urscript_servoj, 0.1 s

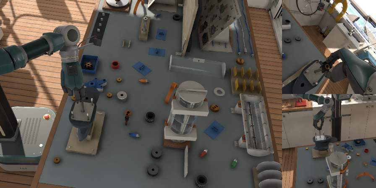R joints 106 70 -112 118 -120 103 -56, 462 -368 296, 1 -2 -100, 21 -98 2, 17, tips 14 30 124, 25 63 126, 7 60 125, -10 43 56, -22 42 51. Torso joints 830. Camera 596 -1042 1163, 9 62 -78, 100 -3 9
servoj([1.8480, 1.2192, -1.9608, 2.0596, -2.1016, 1.7968, -0.9851])
rq_move(210)
set_thumb([0.014, 0.030, 0.124])
set_index([0.025, 0.063, 0.126])
set_middle([0.007, 0.060, 0.125])
set_ring([-0.010, 0.043, 0.056])
set_little([-0.022, 0.042, 0.051])
set_torso([0.830])

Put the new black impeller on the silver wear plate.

servoj([1.8256, 1.2166, -1.9692, 2.0563, -2.1176, 1.7776, -0.9705])
rq_move(250)
set_thumb([0.017, 0.046, 0.119])
set_index([0.022, 0.050, 0.121])
set_middle([0.006, 0.056, 0.123])
set_little([-0.021, 0.042, 0.051])
